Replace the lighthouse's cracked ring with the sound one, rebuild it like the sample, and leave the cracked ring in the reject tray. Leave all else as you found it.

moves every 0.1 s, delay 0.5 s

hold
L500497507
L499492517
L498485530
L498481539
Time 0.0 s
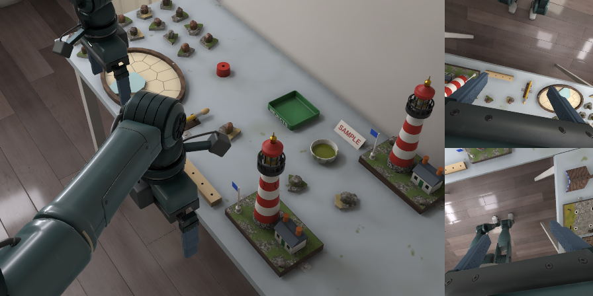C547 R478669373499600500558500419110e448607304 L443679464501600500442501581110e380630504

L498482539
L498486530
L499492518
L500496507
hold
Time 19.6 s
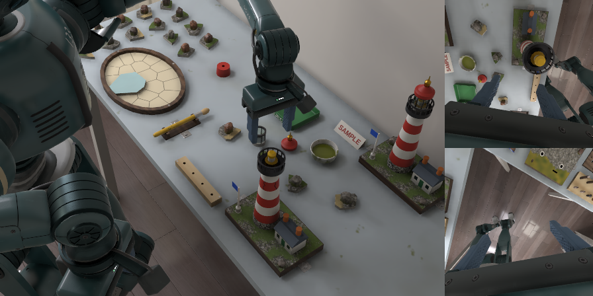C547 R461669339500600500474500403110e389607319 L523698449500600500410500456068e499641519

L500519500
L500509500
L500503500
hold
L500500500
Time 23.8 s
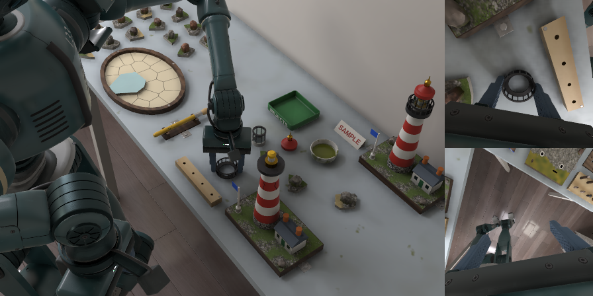C547 R461669339500600500474500403110e389607319 L501758477500600500400500505055e486666540

hold
hold
hold
L500500500500500500513
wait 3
L500499500
L500489500
L501477500
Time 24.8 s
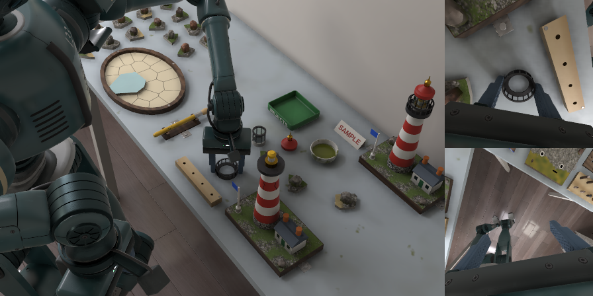C547 R461669339500600500474500403110e389607319 L501758477500600500400500505061e486667540

L501463499
L502452497500501500461
L504448493500503500500
L506447490500505500500
L508449486500506500500e507479494
L510451482500508500500e511478488
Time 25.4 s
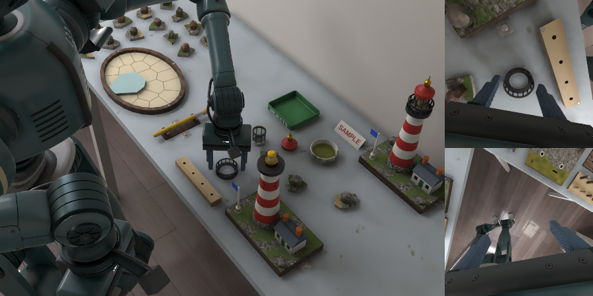C547 R461669339500600500474500403110e389607319 L501753477500600500400500505068e486665541

L513452477501510501500
L515454474501511501500
L516457471500512500500
L517461468500513500500
L519464465500515500500
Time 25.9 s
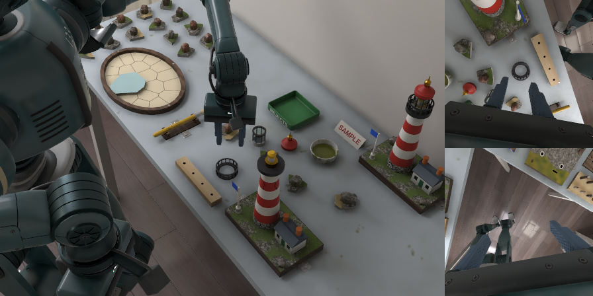C547 R461669339500600500474500403110e389607319 L503727473500600500401500511035e486655543

L521466462500516500500
L522472462500516500500
L521479463500516500500
L517496469499513500500
L512515478499509500500
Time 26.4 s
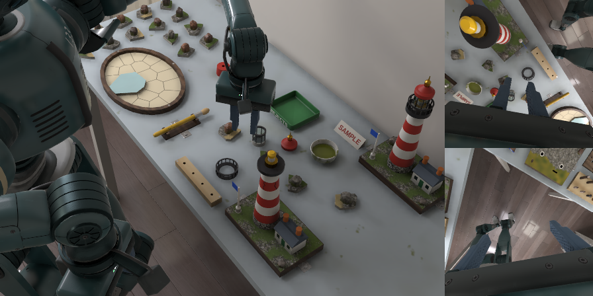C547 R461669339500600500474500403110e389607319 L511704459500600500405500531029e494645531

L506528489500505500500
L502531497e502510495
L500522500
hold
hold
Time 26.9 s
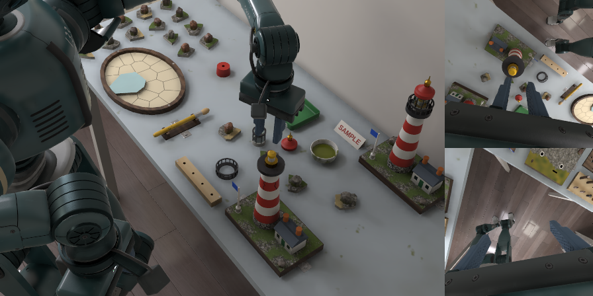C547 R461669339500600500474500403110e389607319 L521691440500600500417499556029e501640511

hold
hold
hold
hold
hold
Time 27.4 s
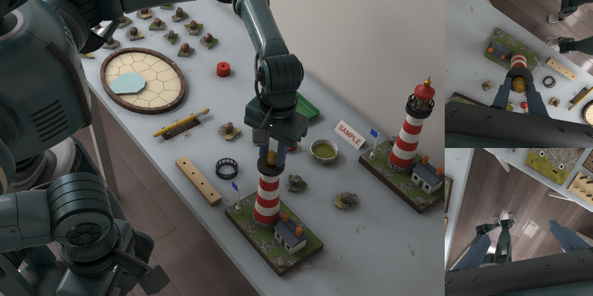C547 R461669339500600500474500403110e389607319 L523703437499600500420499560029e502644508

L499501501500500500479
hold
hold
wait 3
L500497501
L500494501
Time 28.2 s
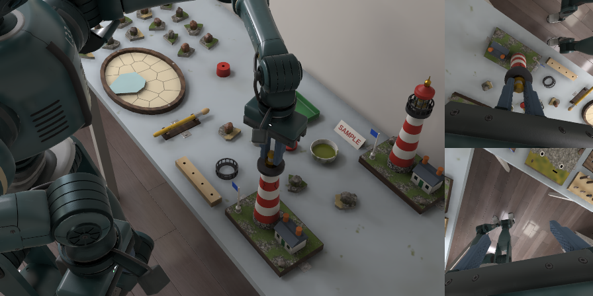C547 R461669339500600500474500403110e389607319 L523703437500600500420500560017e502644509

L500489501
L500484501
L502481506
L506483511500501500500
L511495522500502500500
L514512531500503500500
L516526536500503500500
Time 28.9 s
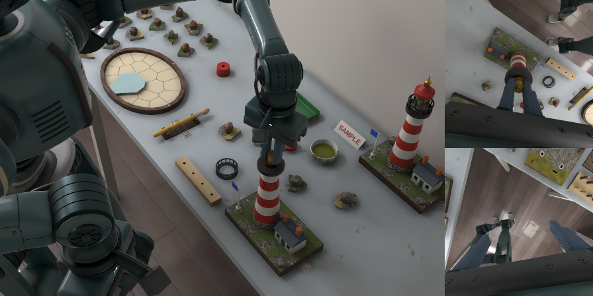C547 R461669339499600500474500403110e389607319 L523701437499600500420499560016e502644509

L516532536500502500500
L515537535500502500500
L515538534500503500500
L515540533500503500500
L514540531500503500500
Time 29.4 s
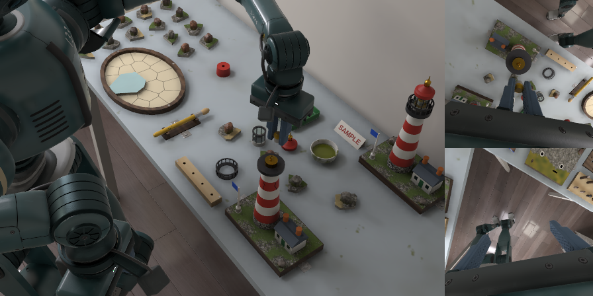C547 R461669339500600500474500403110e389607319 L527697446500600500421500562016e500643516

L513541527
L512543526500502499500
L511546523
L509547520499502500500e498516500
L507548515
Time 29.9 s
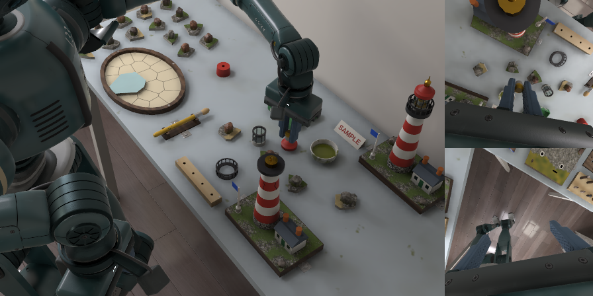C547 R461669339500600500474500403110e389607319 L535716465499600500424499565016e496651527

L505545511
L502537506
L501526502500500499500
L500516500
L500510500
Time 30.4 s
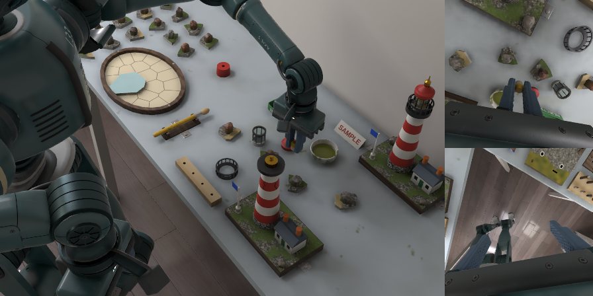C547 R461669339500600500474500403110e389607319 L540739478499600500427500568016e494661530

L501506500
L500505500
hold
hold
hold
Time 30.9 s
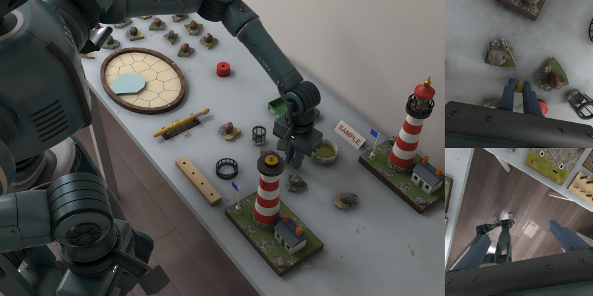C547 R461669339500600500474500403110e389607319 L542757481500600500427500569016e494668527

L500500500
hold
hold
hold
L500500500500500500514
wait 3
L500495500
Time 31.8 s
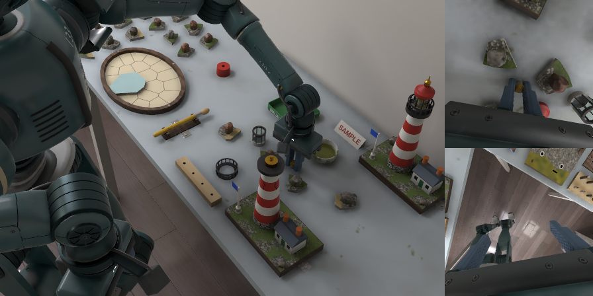C547 R461669339500600500474500403110e389607319 L542758481500600500427500569016e494669526

L500481500
L500466500500500500507
L499456498500501500500
L498451496500502500500
L496449492500503500500
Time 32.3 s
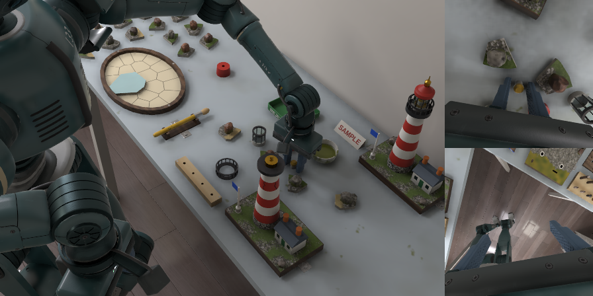C547 R461669339500600500474500403110e389607319 L542758481500600500427500569030e494669526

L494450488500505501500
L493452483501507501500
L491456479501508500500
L489458474500510500500
L486461471500512500500e507482488
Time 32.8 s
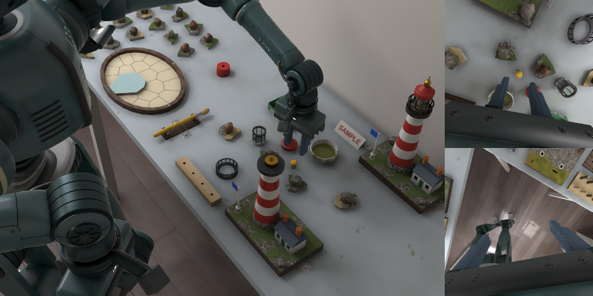C547 R461669339500600500474500403110e389607319 L541738480501600500429501570037e493661531

L485464466500513501500e508483483
L484468464500514501500e509486480
L482472461500515500500e510488475
L482474459500516500500e509487474
L481479459500516500500e509488470
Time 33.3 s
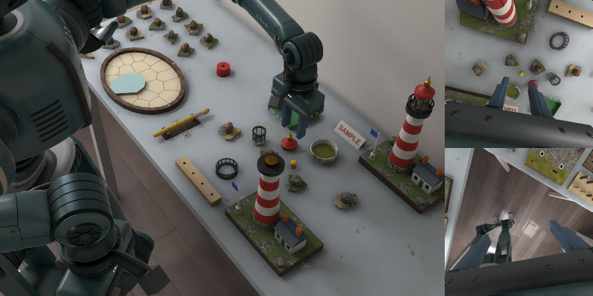C547 R461669339500600500474500403110e389607319 L537714469500600500440500580037e495652531

L483486462500515500500e508494471
L487500470500512500500e506501477
L491514480500508501500e504505484
L496525491e502509493
L499526498e501512499
